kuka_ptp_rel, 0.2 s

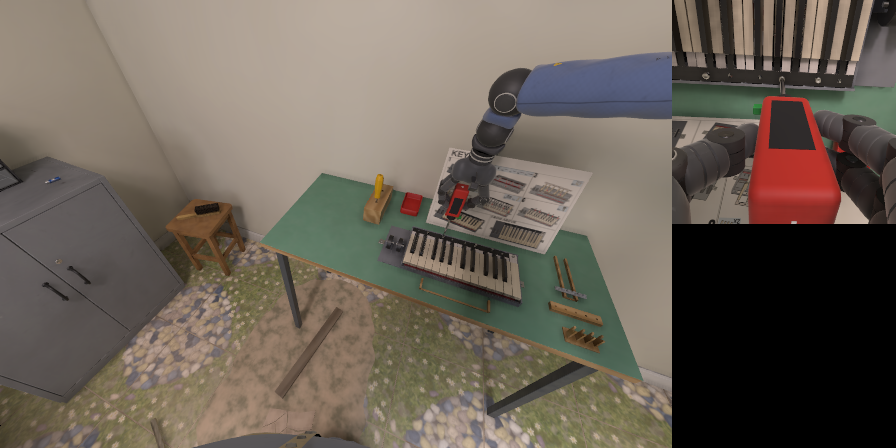R joints 113 38 -119 100 -68 6 74, 835 -260 189, 17 -1 -99, 23 97 3, 35, tips 0 -28 175, 15 30 178, -15 30 178. Torso joints 686. Base. Camera 129 4 704, 71 14 -69, 19 -98 -1

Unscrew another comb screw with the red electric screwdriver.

GRIP(20.3)
